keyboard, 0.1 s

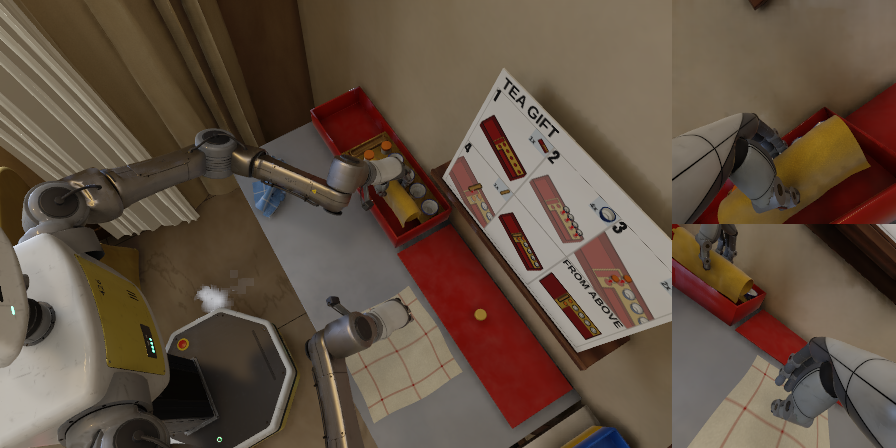R 61 1061 195, 0 100 0, 87 0 49, 20, tips 16 33 134, 25 69 136, 6 69 135, -12 69 131. L 101 1063 564, 15 99 8, -86 17 -47, 40, tips 13 -17 135, 24 -73 136, 6 -74 136, -11 -72 132. Base. Camera 1169, -6 92 39, 100 6 0

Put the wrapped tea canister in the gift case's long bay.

L> f2 x15
